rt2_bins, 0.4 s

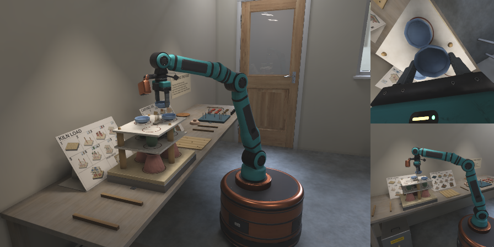R 664 396 374, 0 0 -100, -61 79 0, 79. Base. Camera 533 1759 648, 1 -96 -27, -100 0 -3

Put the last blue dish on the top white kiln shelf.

0 152 192 114 128 128 130 92 128 128 128
